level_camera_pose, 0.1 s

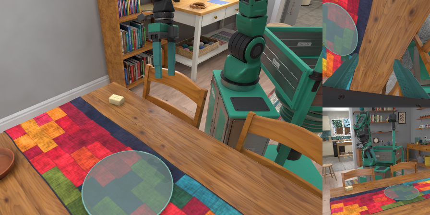R 14 417 774, 3 92 -40, 52 32 79, 80. Camera 649, 0 59 81, 100 0 0
R504604443503592460552532579080

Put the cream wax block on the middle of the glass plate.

R493611451493596473548527584080
